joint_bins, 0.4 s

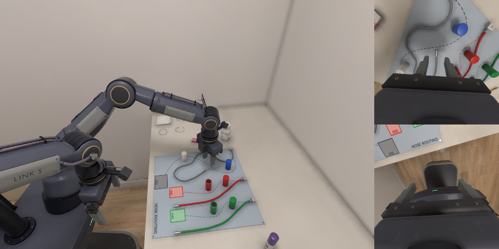R joints -45 26 7 106 -17 66 60, 307 39 182, 0 0 -100, 0 -100 0, 110. L joints 6 51 -3 59 -19 68 36, 615 308 67, 1 0 -100, 61 -79 0, 40. Torso joints 424. Camera 576 -258 713, -7 78 -62, 100 5 -4

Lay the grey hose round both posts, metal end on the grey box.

128 128 128 128 128 128 128 255 132 138 126 134 127 111 129 92 128
